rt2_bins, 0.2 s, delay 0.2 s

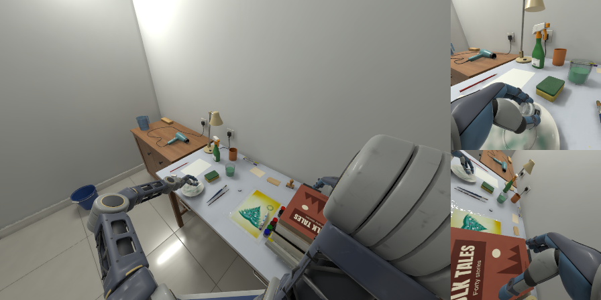R 496 -381 346, 0 0 -100, 100 0 0, 81, tips 13 -10 103, 18 89 104, 3 90 105, -11 90 102. L 868 159 59, 11 -71 -70, -99 -16 0, 21, tips 13 -23 104, 20 -56 106, 5 -57 105, -8 -36 47. Camera 151 -4 795, 83 -4 -56, -5 -100 0

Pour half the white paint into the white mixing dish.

0 128 128 128 128 128 128 0 128 128 128 128 128 128 128 128 128 128 128 128 128 129 128 102 124 128 235 128 128 128 128 128 128 128 128 128 128 128 128
